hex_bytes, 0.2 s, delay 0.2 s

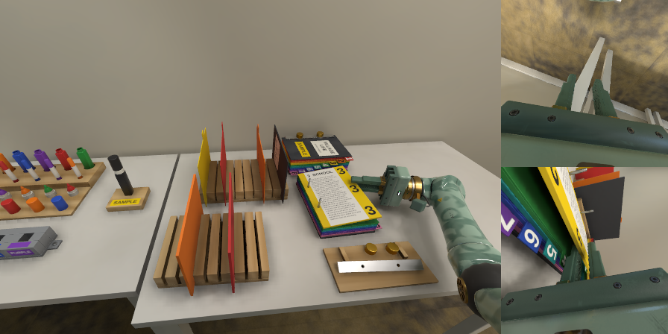R 304 421 478, -95 12 30, -13 -99 -1, 13. L -189 675 84, 18 96 24, -97 21 -13, 28. Base. Head -12 37. Camera 1336, 0 61 80, 100 0 0

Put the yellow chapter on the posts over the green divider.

8578BC79B8D184A7D7E23800800800800800800BDA800800800800800
